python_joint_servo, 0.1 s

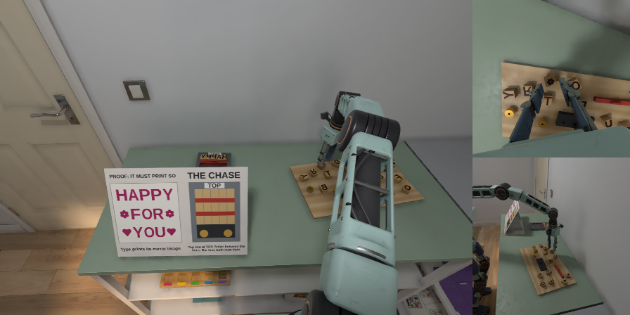R joints 24 75 6 40 -7 63 -52, 682 -264 870, 5 -2 -100, 54 -84 4, 41. Torso joints 428. Base. Camera 1 133 1567, 71 -2 -71, -3 -100 0
arm.servo_j([0.419, 1.308, 0.106, 0.694, -0.120, 1.092, -0.916])
arm.gripper.move(0.041)
torso.move(0.428)
base.move(0.000, 0.000, 0.000)

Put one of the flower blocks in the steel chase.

arm.servo_j([0.416, 1.326, 0.104, 0.687, -0.119, 1.081, -0.906])
